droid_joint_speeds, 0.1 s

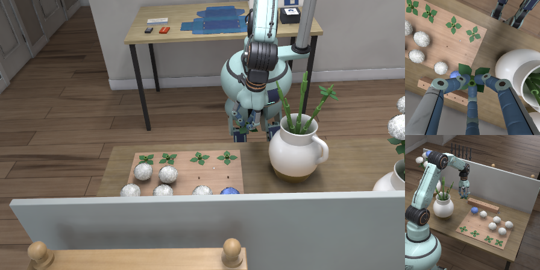R joints 17 26 95 -7 58 -87, 451 -174 266, -14 -10 -99, 27 95 -14, 9, tips 0 -13 146, 10 6 146, -11 6 146. Torso joints 285. Base. Camera 1308 -394 930, -78 6 -63, 13 99 -6

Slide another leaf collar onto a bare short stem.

[-0.11, -0.18, -0.42, 0.08, 0.77, 0.18, 1.00, 0.000, 0.000, 0.000, 0.000, 0.000, 0.000, 0.000, 0.000, 0.000, 0.000, 0.000, 0.000, 0.00]
